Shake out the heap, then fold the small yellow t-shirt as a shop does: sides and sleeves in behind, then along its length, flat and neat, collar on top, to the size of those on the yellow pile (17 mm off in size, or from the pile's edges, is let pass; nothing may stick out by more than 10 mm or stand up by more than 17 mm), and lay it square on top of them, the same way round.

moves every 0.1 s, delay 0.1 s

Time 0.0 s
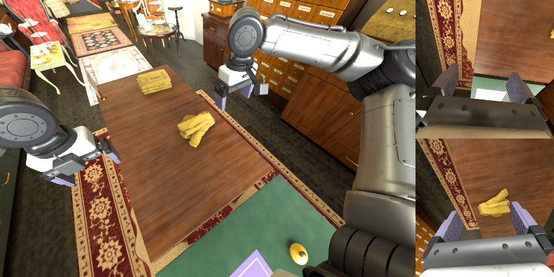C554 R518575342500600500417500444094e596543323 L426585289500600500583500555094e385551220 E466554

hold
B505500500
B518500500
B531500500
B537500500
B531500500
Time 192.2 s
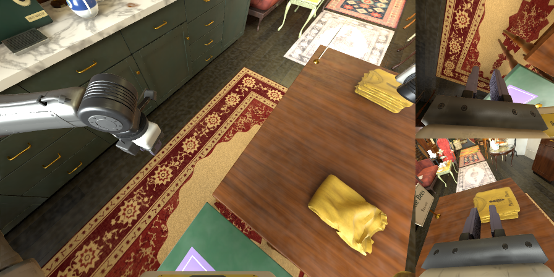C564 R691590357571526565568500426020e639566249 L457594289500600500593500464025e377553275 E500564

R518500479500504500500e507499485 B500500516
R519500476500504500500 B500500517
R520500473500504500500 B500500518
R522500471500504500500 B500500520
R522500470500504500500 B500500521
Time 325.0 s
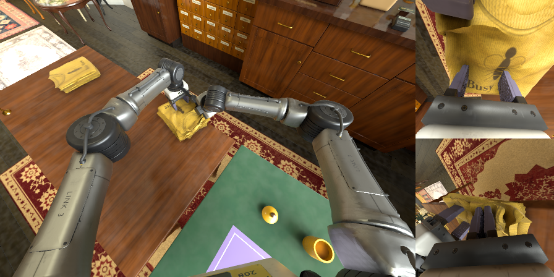C564 R488634353464584541555555437004e582588305 L465636363500600500424500435059e432579289 E490564

R504501494
R505501494
R504501494
R504501494
R503500495
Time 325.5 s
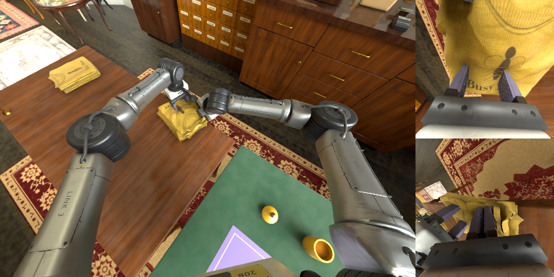C564 R490634350464584541555555437004e584589304 L465636363500600500424500435059e432579289 E490564

R503500497
hold
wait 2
R501501497
R502501496
R503501495
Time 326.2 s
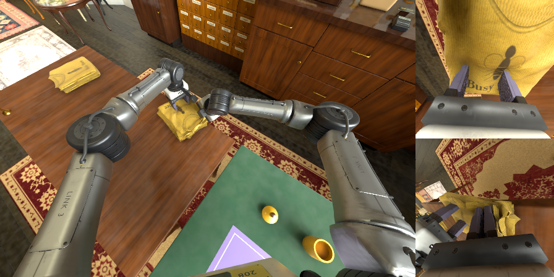C564 R491634349464584541555555437004e585589304 L465636363500600500424500435059e432579289 E490564

R503501495
R503501495
R503501495
hold
hold
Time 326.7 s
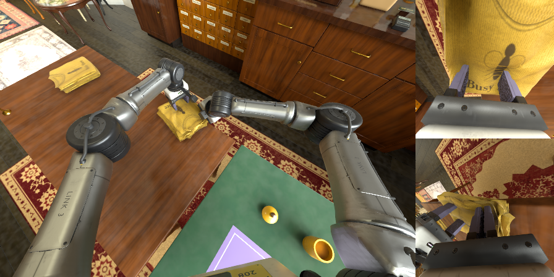C564 R493634347464584541555555437004e587589303 L465636363500600500424500435059e432579289 E490564

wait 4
R500500498
hold
hold
hold
R501497498
R502492497
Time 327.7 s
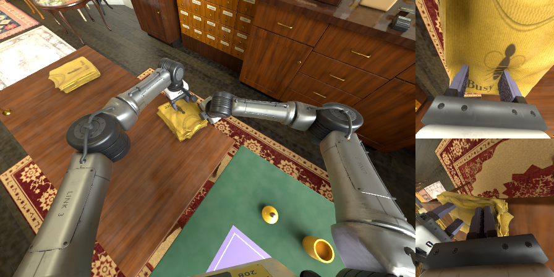C564 R493634347464584541555555437004e587589303 L465636363500600500424500435059e432579289 E490564

R504484495
R506479495e508485500
R507477494
R508476493
R508477493
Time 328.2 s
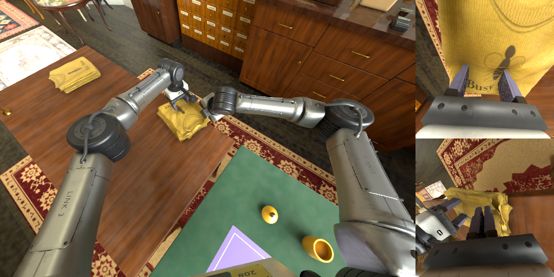C564 R495625345464584541555555437004e591583303 L465636363500600500424500435059e433580289 E490564

R508477494
R506483494
R504489496
R502494497
R501498499
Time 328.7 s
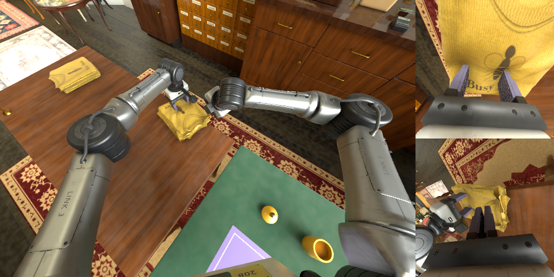C564 R498616342464584541555555437004e594579302 L465636363500600500424500435059e433580289 E490564

hold
hold
hold
L500498499
L500493499
L499485499
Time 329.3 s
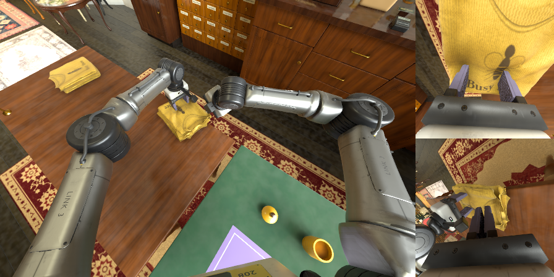C564 R499616342464584541555555437004e594579302 L465635363500600500424500435059e432579289 E490564

L499479499
L498474499500498500500e493481500
L497473498500495500500e490481498
L489473492500491501500
L481475484500488501500
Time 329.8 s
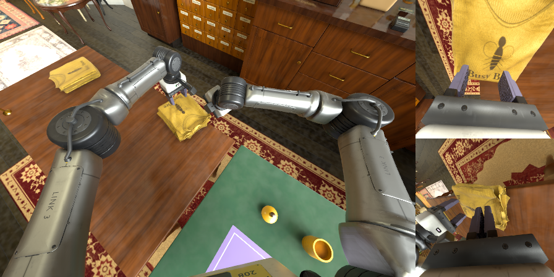C564 R499616342464584541555555437004e594579302 L463623362500600500429500430060e427571288 E490564

L477479478500485500500
L479483475500485499500
L483487472500485500500
L486488470500486500500
L488489467499486500500e466488483
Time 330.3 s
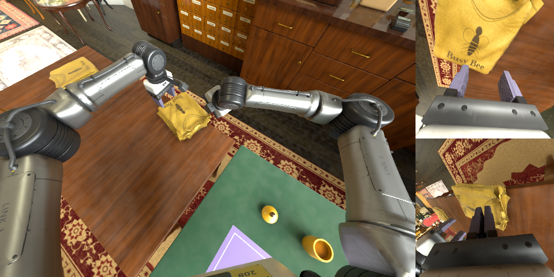C564 R499616342464584541555555437004e594579302 L453614349499600501449500414060e406566282 E490564

L489491465499486500500
L491493464499486500500
L494494464500487500500
L496496467500489500500
L497498471499491500500
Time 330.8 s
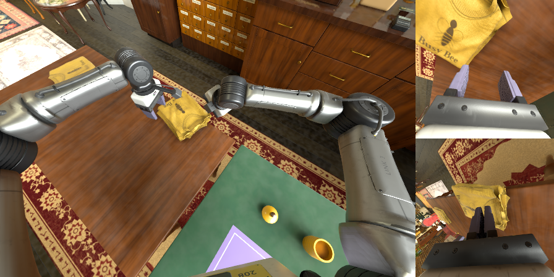C564 R498616342464584541555555437004e594579303 L448610331499600501471500404060e391562273 E490564

L498499477499493499500
L500499483499495499500
L500500491
hold
L500501500500500500500
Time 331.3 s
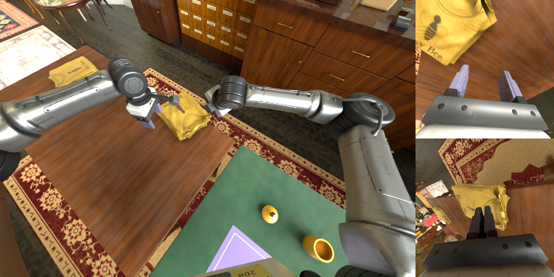C564 R499616342464584541555555437004e594579303 L448609324500600500478500402060e387562270 E490564

hold
hold
R501500500 B500500501
R503500500500501500500 B500500502
R504500500 B500500504
R505500500500501500500 B500500506
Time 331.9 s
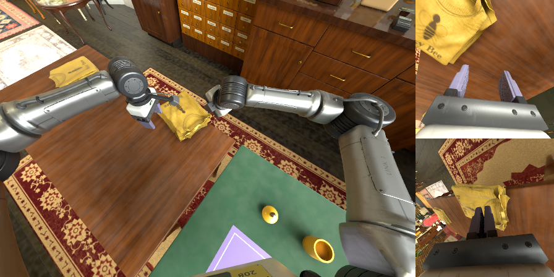C564 R499616342464584542554555436004e595579302 L448609324500600500478500402060e386562270 E490564

R507500500500501500500 B500500507
R509500500500502500500 B500500509
R511500500500502500500 B500500510
R512500500500502500500 B500500512
R514500500500503500500 B500500513
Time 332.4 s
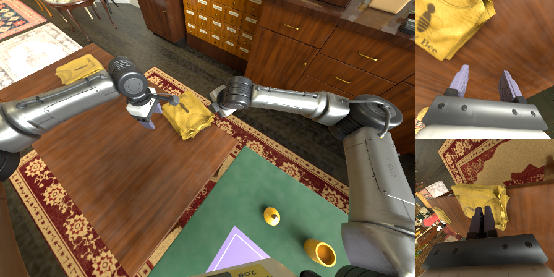C564 R504616342465584543553555435004e599579301 L448609324500600500478500402060e387562270 E490564

R515500500500503500500 B500500515
R516500500500503500500 B500500516
R518500500500504500500 B500500518
R519500499500504500500 B500500519
R520500499500504500500e514497492 B500500520
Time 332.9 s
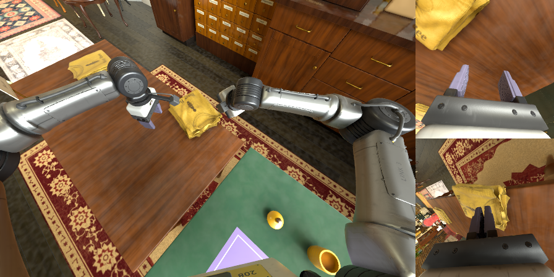C564 R513616342468583545548555432004e606579297 L448609324500600500478500402060e387562270 E490564

R521500498500504500500e516494491 B500500521
R522500498500504500500e517495490 B500500522
R523500498500504500500e517499489 L500500500 B500500522
R524500497500505500500 B500500523
R524500496500505500500 B500500524
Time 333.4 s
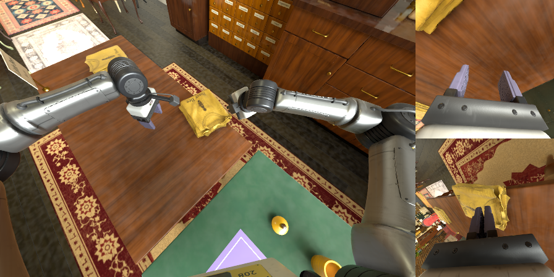C564 R524616341471583547543555428004e615578292 L448610324500600500478500402060e386562270 E490564

R525500496500505500500 B500500525
R525500496500505499500 B500500525
R525500496500505499500 B500500526
R525500495500505500500 B500500526
R526500494500505500500 B500500526
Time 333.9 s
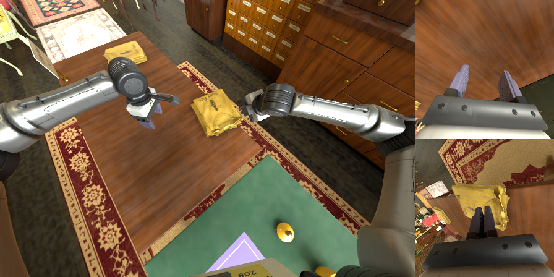C564 R537616338476583550537555425004e624577284 L448610324500600500478500402060e386562270 E490564

R526501493500505500500 B500500526
R525501493500505500500 B500500526
R525500493500505500500 B500500526
R524500493500505500500 B500500526
R524500492500505500500 B500500525
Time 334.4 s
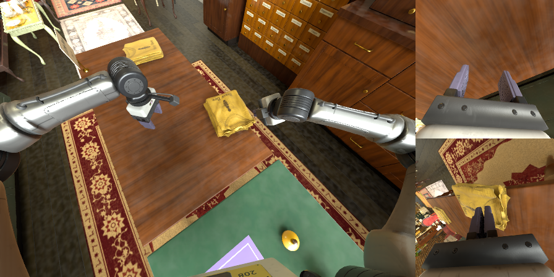C564 R550616335481583552530555422004e633576275 L448610324500600500478500402060e386562270 E490564

R523500492500505500500 B500500525
R523500492500505500500 B500500524
R522500491500505500500 B500500524
R521500491499505500500 B500500522
R520500491499504500500 B500500522
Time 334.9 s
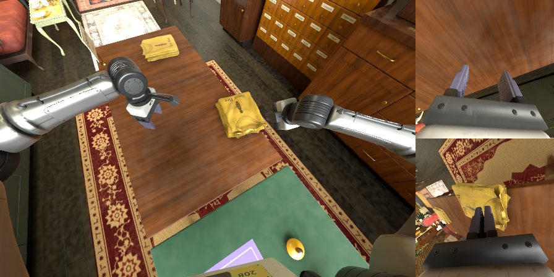C564 R562616330485584553522555420004e639575265 L448610324500600500478500402060e387562270 E490564

R520500492500504500500 B500500521
R519500492500504500500 B500500520
R517500492500504500500 B500500519
R515500492500503500500 B500500518
R514500493500503500500 B500500516
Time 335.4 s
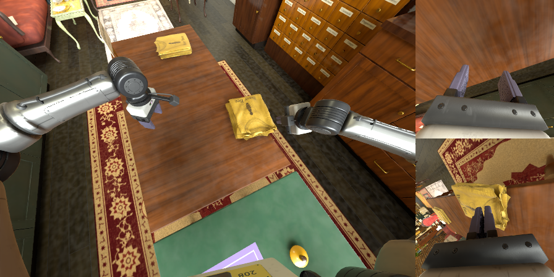C564 R571616326489584554517555418004e644574256 L448610324500600500478500402060e386562270 E490564

R513500493500503500500 B500500514
R512500494500503500500 B500500513
R511500494 B500500512
R509500495500502500500 B500500511
R508500496500502500500 B500500509
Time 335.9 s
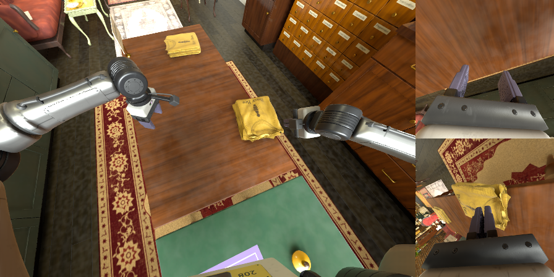C564 R577616323491584554513555418004e647573250 L448610324500600500478500402060e387562270 E490564

R506500497500502500500 B500500507
R505500497 B500500505
B500500504
R502500499
hold
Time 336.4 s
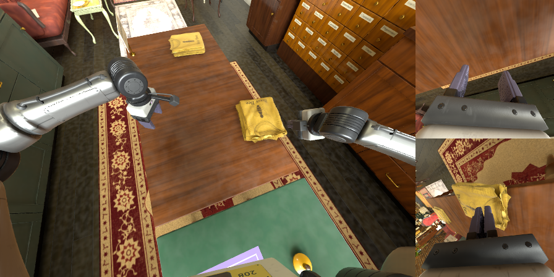C564 R579616322492584554512555417004e648572248 L448610324500600500478500402060e386562270 E490564

hold
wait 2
R499500502
R499500505502500502500
R498499509503499503500
R497499513504499505500
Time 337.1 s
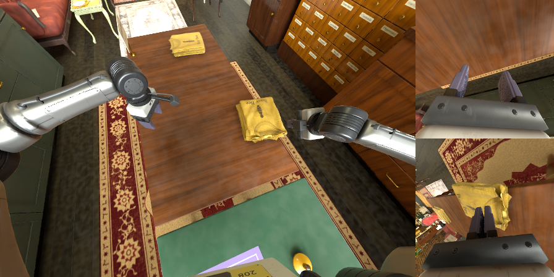C564 R579616323490582556511557418004e648572248 L448610324500600500478500402060e387562270 E490564

R495498518505499506500
R495497522507499507500
R494496525508498508500
R494495527509497509500e498499507
R494494530511496510500e497498507
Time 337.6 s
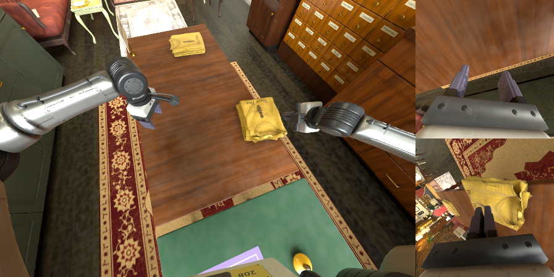C564 R576615333479574564506566425004e647573251 L448610324500600500478500402060e387562270 E490564

R495492532512496511500e497499507
R495492532513495511500e497502507
R495490532514494511500e496501509
R496488532515493511500e496501509
R497487531515492510500e495499511
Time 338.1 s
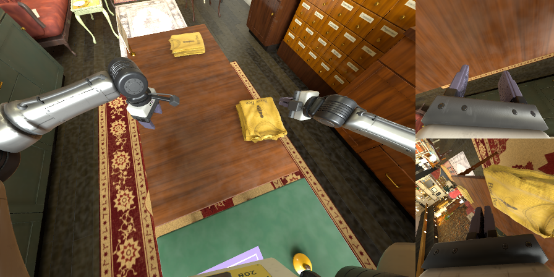C564 R573610350461553575498581442004e645573255 L448610324500600500478500402060e387562270 E490564

R498487528515491510500e495501510
R499485525516490510500e495500510
R500486521516489509500
R500486517516487508500
R501488514515486507500
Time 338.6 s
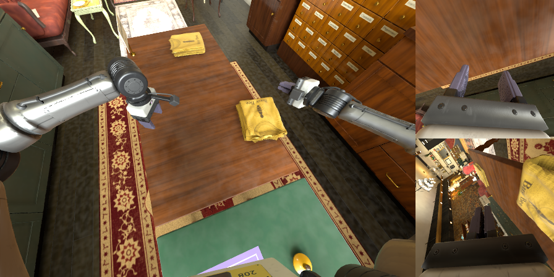C564 R572604363441524577492593465004e642573261 L448610324500600500478500402060e387562270 E490564

R502488509515484506500
R503489504514483504500
R504491499513482503500
R505493496512482503500
R506495493510482502500e493497512
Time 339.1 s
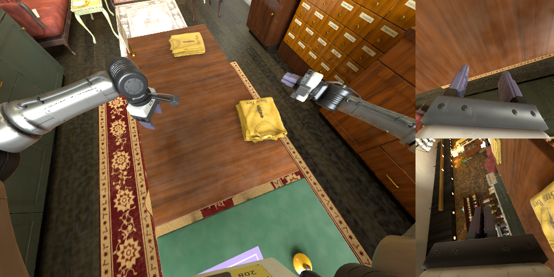C564 R574598366419501559491599486004e639573266 L448610324500600500478500402060e387562270 E490564

R507497489509481501500e493495511
R509496487508481500500e493495511
R511499485507481499500e494497508
R512499484505482499500e494497509
R512501483504482498500e494497509
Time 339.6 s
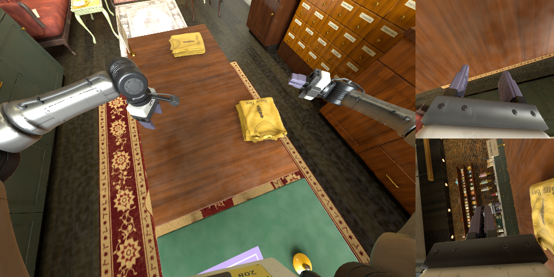C564 R579597359405494529493600498004e636571271 L448610324500600500478500402060e387562270 E490564

R512500483503483498500e494497508
R513500484502485498500e496497507
R513501485501486498500e495497506
R513501486501487498500e495499506
R512500488501489498500e496499505
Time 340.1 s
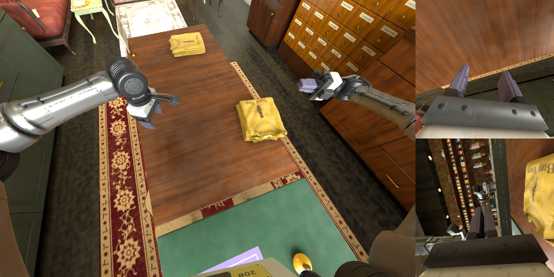C564 R585597351400497502497600500004e633570274 L448610324500600500478500402060e386562270 E490564

R510499490500491498500e497499504
R508499492500493498500e497497503
R507500493500494499500
R505500495500496499500
hold
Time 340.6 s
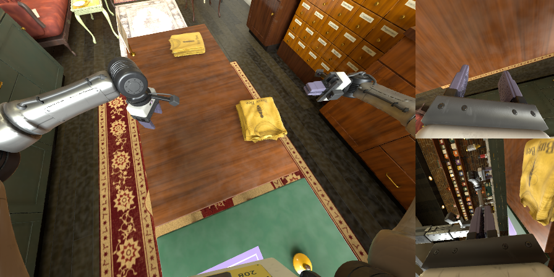C564 R590597347401500488499600500004e632569275 L448610324500600500478500402060e387562270 E490564

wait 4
R500499501
hold
hold
hold
R499508500500500500540
R499516500500500500540
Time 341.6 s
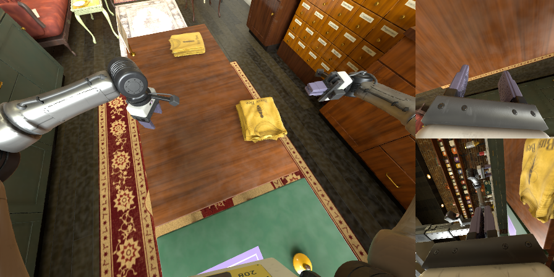C564 R590598347401500487500600500004e632569276 L448610324500600500478500402060e386562270 E490564

R497526500500499500540
R496531499500499500540
R496535499499500500540
R497535499500500500540
R496536499500500500540
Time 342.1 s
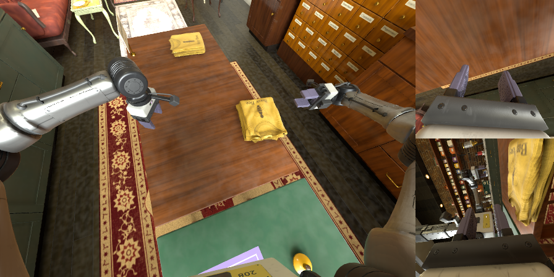C564 R589613346401500487500600500045e628577280 L448610324500600500478500402060e387562270 E490564

R496534500500500500540
R497529500500500500540
R497521500
R498512500
hold
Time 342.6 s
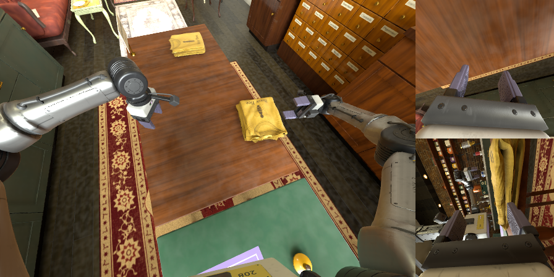C564 R587626346401500486500600500086e624584283 L448610324500600500478500402060e387562270 E490564

R501500500
hold
hold
hold
R500504500
R500508500
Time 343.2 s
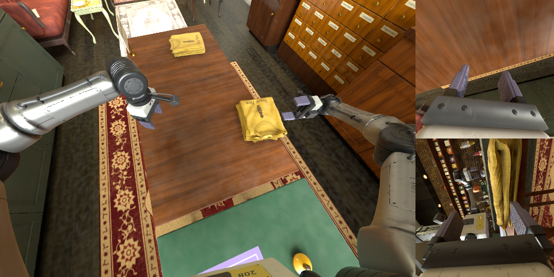C564 R587627346401500486500600500094e624585283 L448610324500600500478500402060e387562270 E490564

R499513500
R499516500
R498518500
R498519499500501499500
R497517499
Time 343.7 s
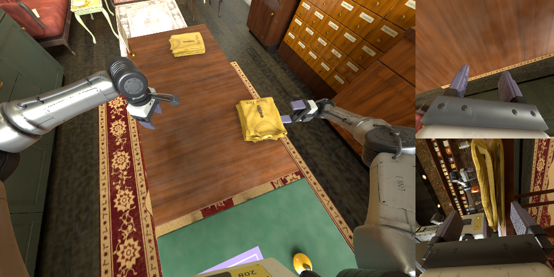C564 R587635346401500487500600500094e620590284 L448610324500600500478500402060e387562270 E490564

R496515499
R490511499
R484509498
R481505498
R482502498
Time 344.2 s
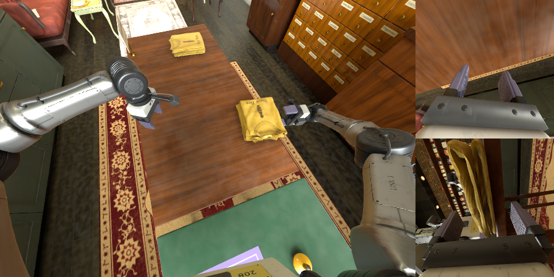C564 R581640345401501487501600500094e619593285 L448610324500600500478500402060e387562270 E490564

R483500498
R486500498
R489500498
R493500499
R496500499
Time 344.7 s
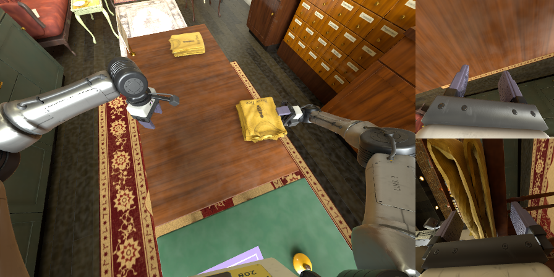C564 R574640344401501487501600500094e620591285 L448610324500600500478500402060e387562270 E490564

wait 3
R500500500500500500460
R500500500500500500460
R500500500500500500460
hold
hold
R500500500500500500460
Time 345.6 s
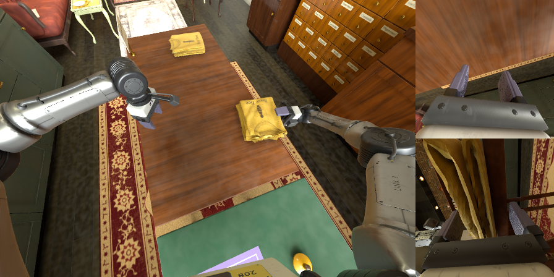C564 R574640344401501487501600500085e620591284 L448610324500600500478500402060e387562270 E490564

R500500500500500500460
R500500500500500500460
R500500500500500500460
R500500500500500500460
R500500500500500500460
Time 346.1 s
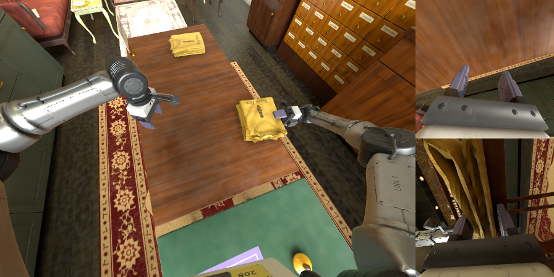C564 R574640344401501487501600500039e620591284 L448610324500600500478500402060e387562270 E490564

R500500500500500500466
hold
hold
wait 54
R500499500
R500496500
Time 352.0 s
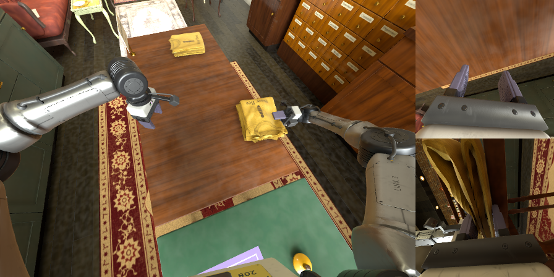C564 R574640344401500487500600500029e620591284 L448610324500600500478500402060e387562270 E490564

R500493500e502492501
R500490500
R500488501
R500488500
R500487500
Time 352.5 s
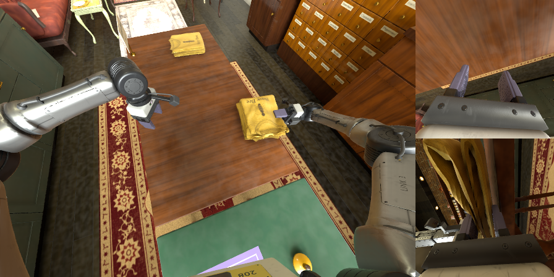C564 R574636344401501487501600500029e622587284 L448610324500600500478500402060e386562270 E490564

R500487500
R500487500
R500489500
R500492500
R500494500
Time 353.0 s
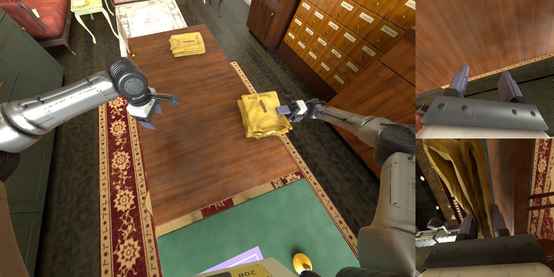C564 R574630344401501487501600500029e624584282 L448610324500600500478500402060e386562270 E490564

hold
hold
hold
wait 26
R499496502
R498493503499501501500
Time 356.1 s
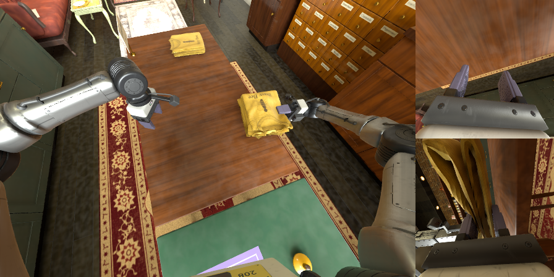C564 R574629344401501487501600500029e625584282 L448610324500600500478500402060e387562270 E490564

R497489504
R497488504500502501500
R495485506501503501500
R494483508500503501500
R492482509500503501500
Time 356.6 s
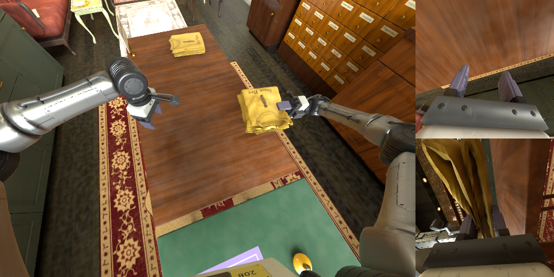C564 R572623347400500491500600500029e626581281 L448610324500600500478500402060e387562270 E490564

R491483511500504501500
R488484514500506501500e499492502
R486485517500509501500e498490504
R483485521500510501500e497492503
R481485523500511501500
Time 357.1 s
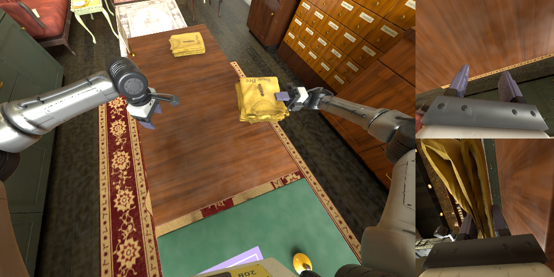C564 R566615354400500501500600500029e625576283 L448610324500600500478500402060e387562270 E490564

R479486525500511501500
R478488526500511500500
R478489527500511500500
R478490527500511501500
R478492526500511501500
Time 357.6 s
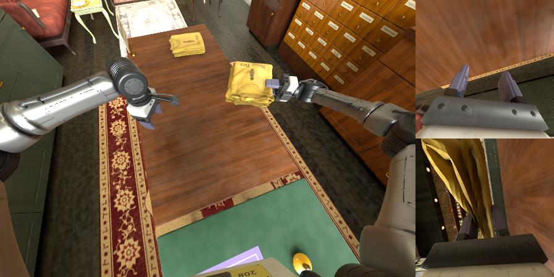C564 R555609367402500520500600500029e621576286 L448610324500600500478500402060e387562270 E490564

R477494526500511500500
R477495525500511500500e486499511
R477495524500511501500
R477496522500511501500
R476496522501511500500
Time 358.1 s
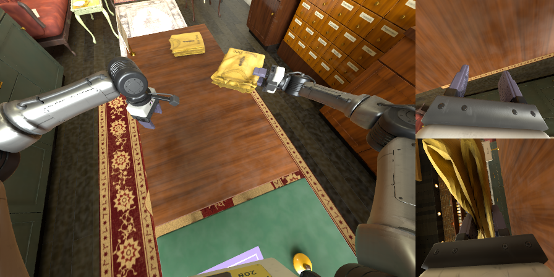C564 R543606380408500539499600499029e614576292 L448609324500600500478500402060e387562270 E490564

R475497522501511500500
R474496522500511501500
R474497522500511501500
R475498521500510500500
R475499521500510500500
